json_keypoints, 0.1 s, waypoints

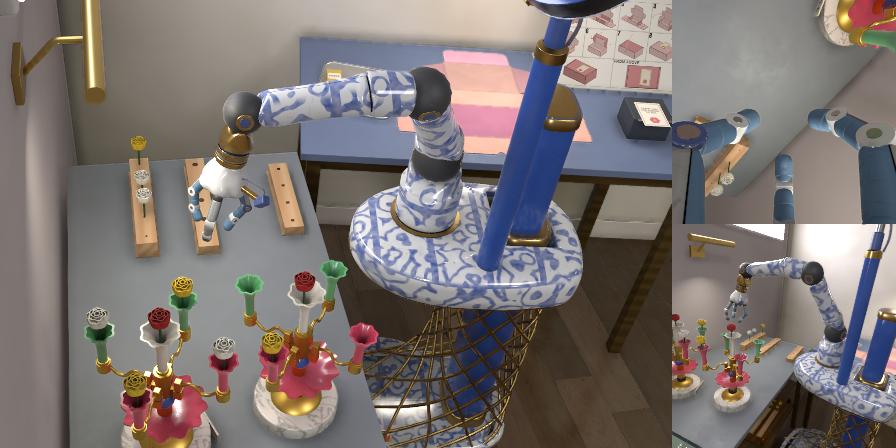R 531 249 328, 22 11 -97, 91 33 24, 50, tips 0 -33 146, 29 17 147, -29 16 146. Base. Camera 465 1489 1489, -10 -73 -68, -99 5 10
{"arm": {"points": [504.9, 236.0, 444.0, 498.8, 237.6, 319.1, 563.1, 260.7, 336.1], "thumb": [0.0, -33.5, 146.4], "index": [28.5, 16.5, 146.7], "middle": [-28.7, 16.4, 146.3]}, "base": [0.0, 0.0, 0.000]}

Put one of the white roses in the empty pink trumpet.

{"arm": {"points": [524.6, 190.1, 424.0, 522.7, 193.0, 299.0, 586.4, 215.7, 318.4], "index": [28.5, 17.0, 146.7], "middle": [-28.7, 16.3, 146.4]}, "base": [0.0, -0.1, 0.000]}
